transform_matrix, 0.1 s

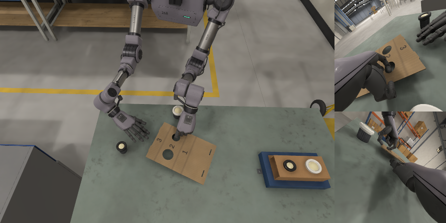R 648 -43 878, 8 27 -96, 28 92 28, 28, tips 55 104 74, 30 141 100, 5 153 102, -20 145 98, -44 120 88. L 604 185 921, 0 -12 -99, -100 -6 0, 13, tips 15 -27 108, 23 -66 110, 5 -45 63, -12 -43 57, -28 -40 51. Base. Camera 1045 270 1777, -52 -18 -83, -32 95 0
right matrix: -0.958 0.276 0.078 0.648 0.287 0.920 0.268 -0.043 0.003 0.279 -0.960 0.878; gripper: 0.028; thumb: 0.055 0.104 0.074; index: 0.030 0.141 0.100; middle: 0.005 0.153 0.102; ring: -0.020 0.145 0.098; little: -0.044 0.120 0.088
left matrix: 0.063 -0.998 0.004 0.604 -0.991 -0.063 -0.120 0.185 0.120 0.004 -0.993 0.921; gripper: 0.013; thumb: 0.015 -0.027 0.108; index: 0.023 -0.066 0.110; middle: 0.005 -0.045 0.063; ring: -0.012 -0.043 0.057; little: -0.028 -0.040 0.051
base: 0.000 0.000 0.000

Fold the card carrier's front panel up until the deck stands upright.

right matrix: -0.958 0.275 0.080 0.651 0.287 0.920 0.268 -0.008 0.000 0.279 -0.960 0.865; gripper: 0.029; index: 0.030 0.142 0.099; ring: -0.020 0.144 0.097; little: -0.045 0.122 0.085
left matrix: 0.064 -0.998 0.003 0.604 -0.990 -0.064 -0.125 0.186 0.125 0.005 -0.992 0.920; gripper: 0.000; thumb: 0.017 -0.039 0.103; index: 0.022 -0.054 0.104; little: -0.027 -0.040 0.052
